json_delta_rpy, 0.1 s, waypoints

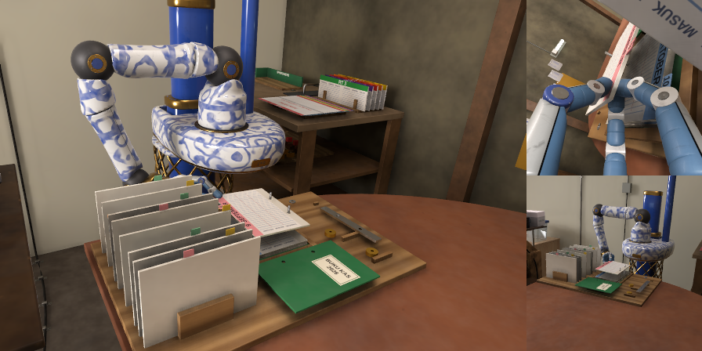R 280 -121 81, 83 56 4, 4 2 -100, 0, tips 0 -10 146, 6 5 145, -4 5 145. Base. Camera 1071 -516 524, -77 51 -39, 53 84 6

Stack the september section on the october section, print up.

{"arm": {"position": {"x": -0.6, "y": 0.1, "z": -8.8}, "rotation": {"roll": -3.5, "pitch": 1.4, "yaw": -0.1}, "grip": 0.07, "thumb": {"thumb_x": 0.0, "thumb_y": 12.0, "thumb_z": -7.0}, "index": {"index_x": -14.5, "index_y": -9.0, "index_z": -10.5}, "middle": {"middle_x": 14.0, "middle_y": -9.5, "middle_z": -10.5}}, "base": {"forward": -0.1, "left": 0.1, "turn_left": 0.0}}
